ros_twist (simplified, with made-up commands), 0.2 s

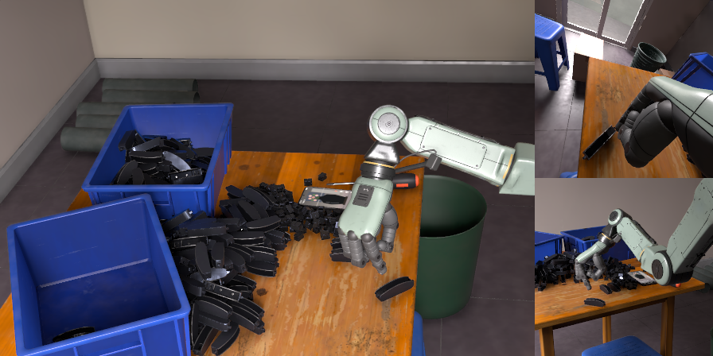R 410 -496 68, -2 17 -99, 100 -8 -4, 0, tips 28 53 97, 23 57 149, 7 53 90, -13 48 80. Camera 1489 104 1058, -66 -52 -54, -57 82 -8

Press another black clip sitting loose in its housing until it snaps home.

twist: {linear: {x: -0.061, y: -0.125, z: 0.045}, angular: {x: -0.13, y: -0.32, z: -0.30}}
gripper: {position: 0.000}
thumb: {thumb_x: 0.000, thumb_y: 0.000, thumb_z: 0.000}
index: {index_x: 0.000, index_y: 0.000, index_z: 0.000}
middle: {middle_x: 0.000, middle_y: 0.000, middle_z: 0.000}
ring: {ring_x: 0.000, ring_y: 0.000, ring_z: 0.000}
